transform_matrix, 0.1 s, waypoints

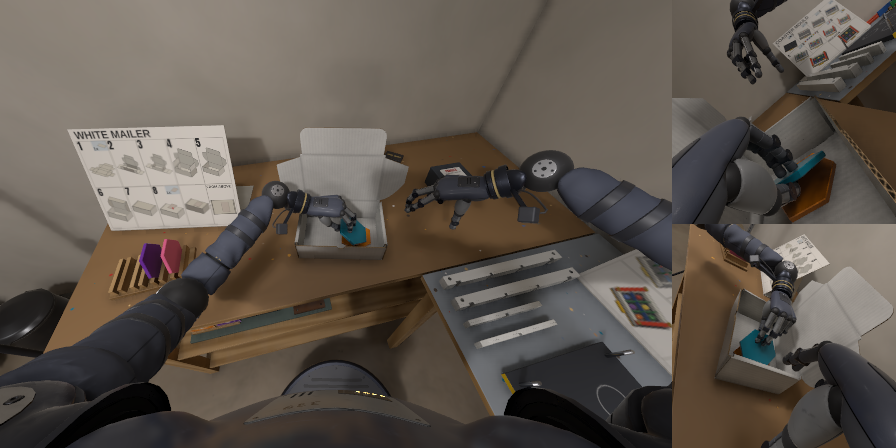R 488 -234 158, 8 19 -98, 35 92 21, 96, tips 15 -12 123, 24 106 124, 6 107 125, -10 41 66, -22 39 60. L 526 -25 53, -1 -49 -87, 1 87 -49, 9, tips 15 -34 125, 23 -57 125, 6 -59 126, -10 -43 56, -22 -42 51. Base. Head 1 52. Camera 123 1 586, 62 1 -79, 1 -100 0
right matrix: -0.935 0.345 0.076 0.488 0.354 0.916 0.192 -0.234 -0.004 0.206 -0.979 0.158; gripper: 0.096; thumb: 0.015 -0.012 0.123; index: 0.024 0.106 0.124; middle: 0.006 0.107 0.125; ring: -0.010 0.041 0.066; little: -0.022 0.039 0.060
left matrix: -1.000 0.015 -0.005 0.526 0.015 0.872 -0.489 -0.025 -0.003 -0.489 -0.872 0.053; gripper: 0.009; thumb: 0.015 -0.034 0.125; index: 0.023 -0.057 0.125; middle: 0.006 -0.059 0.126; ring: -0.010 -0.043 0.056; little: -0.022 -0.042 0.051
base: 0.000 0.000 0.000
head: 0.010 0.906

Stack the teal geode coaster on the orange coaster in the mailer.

right matrix: -0.936 0.345 0.071 0.489 0.352 0.916 0.192 -0.233 0.001 0.204 -0.979 0.157; index: 0.024 0.106 0.125; middle: 0.006 0.106 0.126; little: -0.021 0.039 0.061
left matrix: -1.000 0.014 -0.009 0.527 0.017 0.888 -0.460 -0.021 0.002 -0.460 -0.888 0.042; gripper: 0.000; thumb: 0.017 -0.055 0.118; index: 0.022 -0.047 0.122; middle: 0.005 -0.049 0.121; ring: -0.011 -0.044 0.055; little: -0.021 -0.041 0.052
base: 0.000 0.000 -0.001
head: 0.013 0.899
